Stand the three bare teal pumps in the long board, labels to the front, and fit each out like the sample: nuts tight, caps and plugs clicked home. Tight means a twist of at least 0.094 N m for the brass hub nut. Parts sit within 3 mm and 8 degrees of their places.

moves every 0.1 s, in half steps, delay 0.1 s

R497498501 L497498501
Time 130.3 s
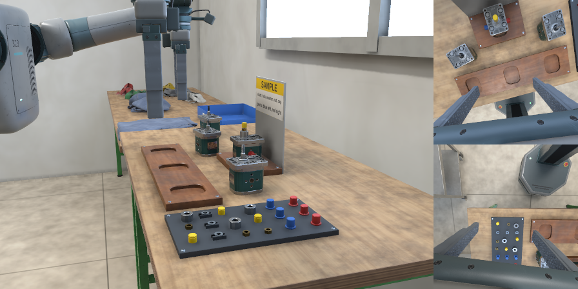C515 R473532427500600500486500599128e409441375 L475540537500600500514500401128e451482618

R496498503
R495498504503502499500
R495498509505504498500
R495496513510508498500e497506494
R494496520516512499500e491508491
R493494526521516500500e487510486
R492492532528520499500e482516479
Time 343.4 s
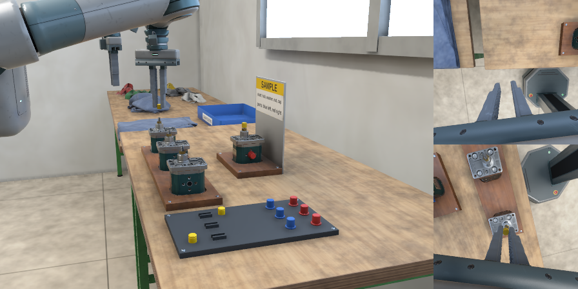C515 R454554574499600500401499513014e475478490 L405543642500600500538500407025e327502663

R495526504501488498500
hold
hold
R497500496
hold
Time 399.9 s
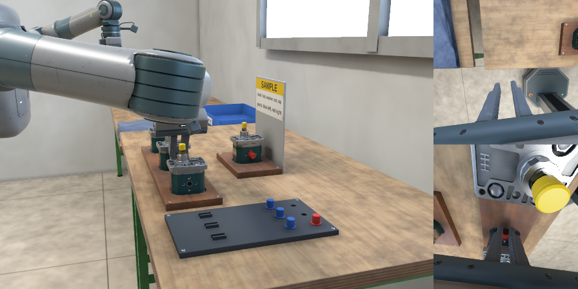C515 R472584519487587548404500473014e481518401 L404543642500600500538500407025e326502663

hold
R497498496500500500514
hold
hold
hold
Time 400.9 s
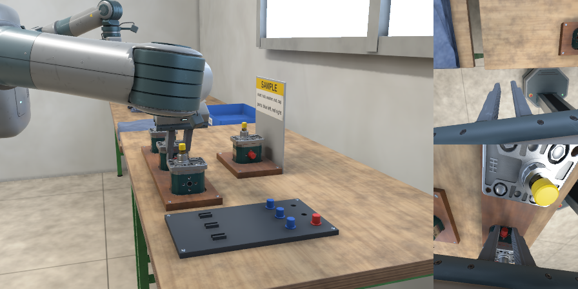C515 R472580516484588545405500468028e481516401 L405543642500600500538500407025e327502663

R506392451479458489500e510410519 Le502498501
R509390448477456488500e508410523
R514400444478454486500e504420518
R526420437478454486500
R539444430479454484500
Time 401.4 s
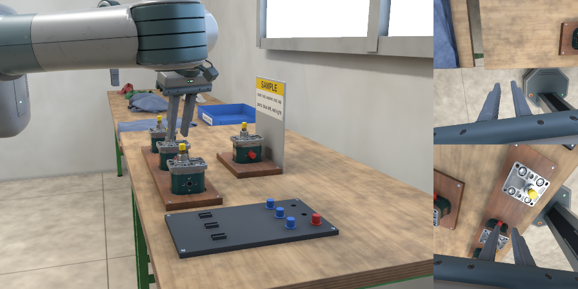C515 R474560507482595526418500442028e482499404 L405543642500600500538500407025e327502663

R557474422480456483500
R571500413482456482500
R582518408483456480500
R586526405484456478500e488504471
R591530405485456476500e485500467
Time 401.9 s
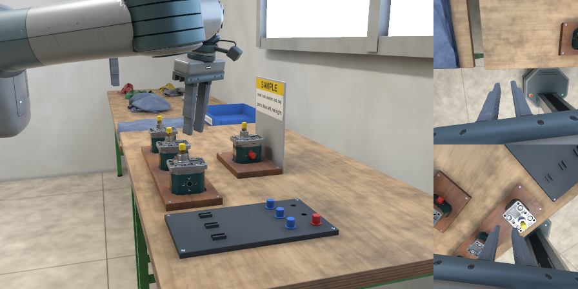C515 R487557491488599510440500420028e481494402 L405543642500600500538500407025e327502663

R590530407485456476500
R591530410486456475500
R587530412488458471500
R586528414488460467500
R583526419489462465500
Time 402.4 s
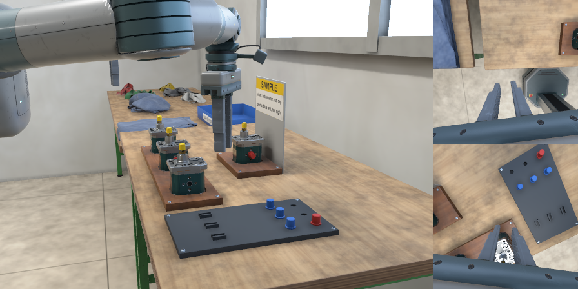C515 R506564472505600499468500405028e477496392 L405543642500600500538500407025e326502663

R580522425491464461500
R577520432492466460500
R574518437493468458500
R571516438496470457500
R568516439496472455500e456520438
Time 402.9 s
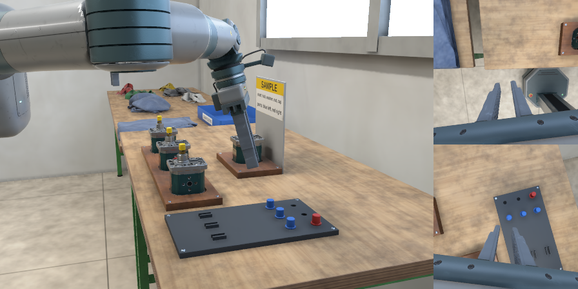C515 R520568460529596497489500401028e472499383 L405543642500600500538500407025e326502663

R567514441498472456500
R567514445501472455500
R567514445503472456500
R566512447505472455500
R566510447505472455500
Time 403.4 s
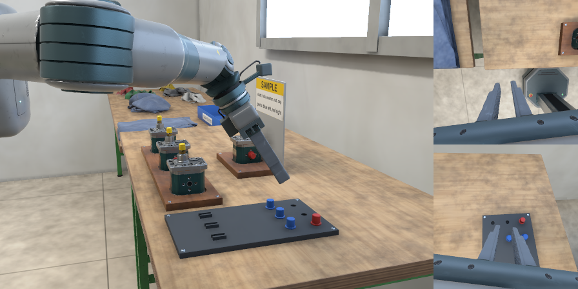C515 R534571449555583505508500400028e462503371 L405543642500600500538500407025e326502663

R564512448507472456500
R560514450510472455500
R552520457511472458500
R540526467513474459500
R525530479511478465500
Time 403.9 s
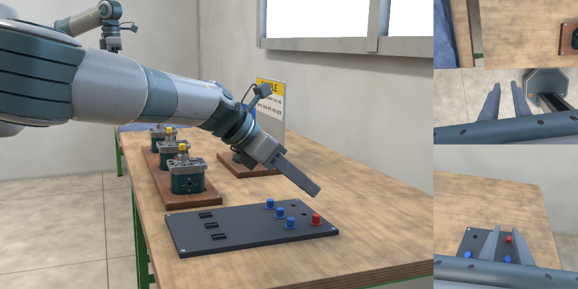C515 R547574440575563521527501404028e449510359 L405543642500600500538500407025e327502663

R512530490510482473500
R504522497505486482500
R500512500
hold
hold
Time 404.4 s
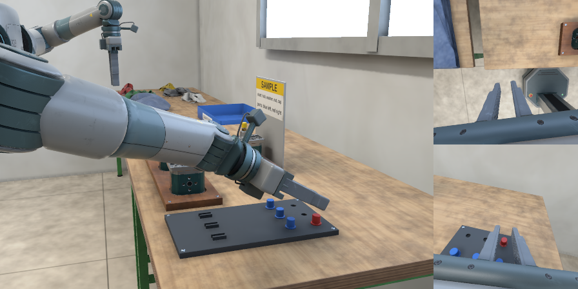C515 R549579438580550532537500407028e444515355 L405543642500600500538500407025e327502663

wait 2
R498508499500502500500
R498518499
R498526499
R498530499
R498530499
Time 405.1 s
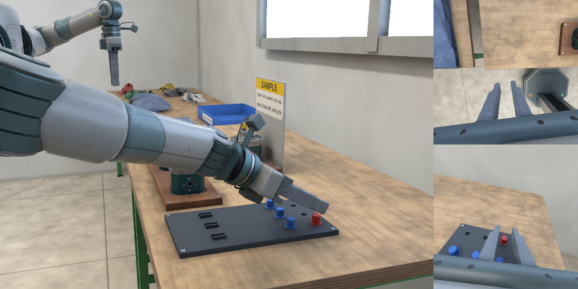C515 R549582438580550532537500407028e444517356 L405543642500600500538500407025e327502663

R498528499
R498520499
hold
hold
hold
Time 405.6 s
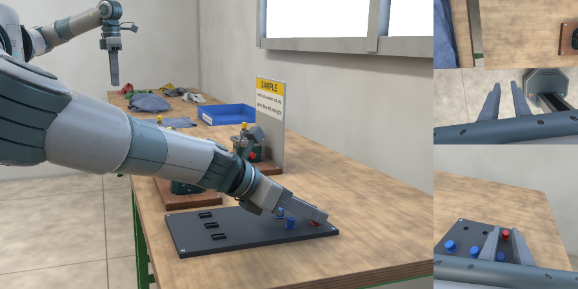C515 R549587438580550532537500407028e445519357 L405543642500600500538500407025e327502663

hold
R498498499500500500472
hold
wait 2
R498492499
R498480499
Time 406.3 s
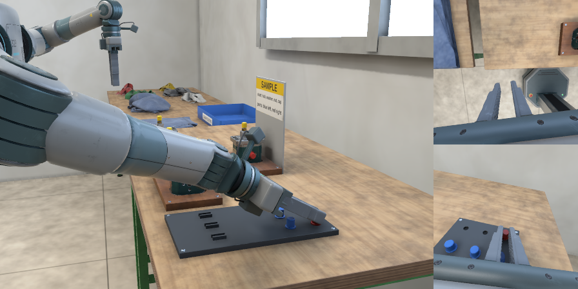C515 R549587438580550532537500407014e445519357 L405543642500600500538500407025e327502663

R497468496501506503500
R497462496497512510500
R496460495495522518500
R491460495490530527500
R484462496492534532500e543462530
